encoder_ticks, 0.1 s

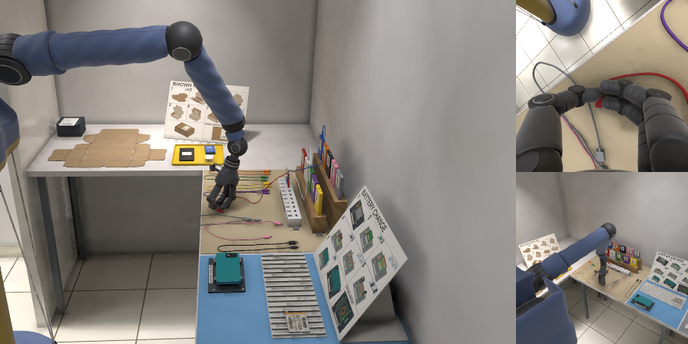R joints 32 104 -89 89 -44 28 113, 192 -886 10, -11 29 -95, 81 -53 -25, 0, tips 0 -13 159, 15 6 158, -15 10 160. Torso joints 850. Base. Camera -1655 -1013 1012, 91 -1 -42, 0 -100 3
2415,3235,1039,3059,1546,2369,3330,0,0,-13,159,15,6,158,-15,10,160,850,0,0,2048

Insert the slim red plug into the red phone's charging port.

2415,3243,1047,3065,1537,2372,3326,0,0,-6,155,15,4,157,-15,3,157,850,0,0,2048
